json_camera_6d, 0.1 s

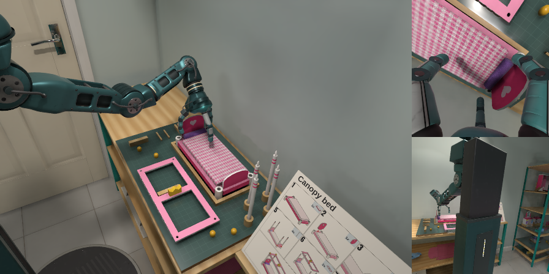R -20 -28 1108, 7 83 55, -50 -45 74, 129, tips 0 -73 152, 63 36 152, -62 36 152. Base. Camera 790, 2 -78 -62
{"arm": {"position": [-0.020, -0.028, 1.108], "rotation": [-0.863, 0.325, -0.387, -0.501, -0.450, 0.739], "gripper": 0.129, "thumb": [0.000, -0.073, 0.152], "index": [0.063, 0.036, 0.152], "middle": [-0.062, 0.036, 0.152]}, "base": [0.000, 0.000, 0.000]}

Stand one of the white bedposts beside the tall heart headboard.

{"arm": {"position": [-0.003, -0.026, 1.086], "rotation": [-0.822, 0.406, -0.400, -0.559, -0.439, 0.703], "gripper": 0.108, "thumb": [0.000, -0.063, 0.152], "index": [0.052, 0.030, 0.152], "middle": [-0.051, 0.029, 0.152]}, "base": [0.000, 0.000, 0.000]}
